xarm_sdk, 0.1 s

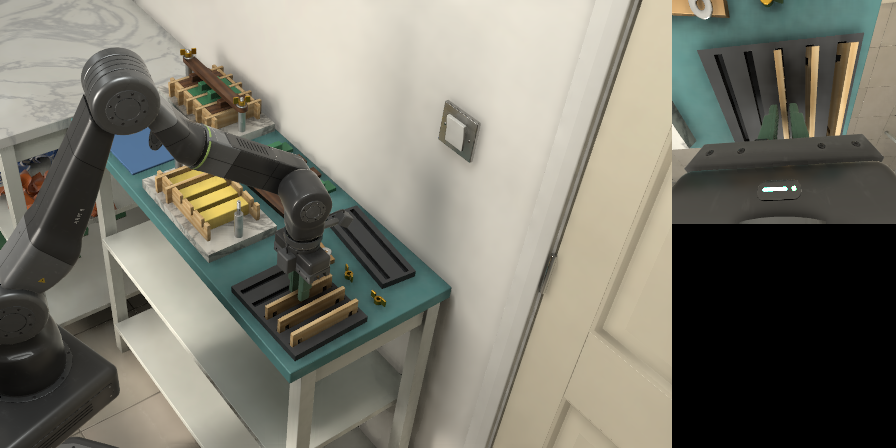R 458 -318 47, 0 0 -100, -27 -96 0, 16. Base. Camera -471 -981 1234, 63 40 -66, 59 -80 7
arm.set_servo_cartesian([457.7, -318.0, 47.5, -179.9, 0.3, -15.6])
arm.set_gripper_position(125)
base.move(0.0, 0.0, 0.0)

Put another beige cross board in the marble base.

arm.set_servo_cartesian([458.2, -317.5, 47.6, -180.0, 0.2, -15.6])
arm.set_gripper_position(0)
base.move(0.1, 0.1, 0.0)
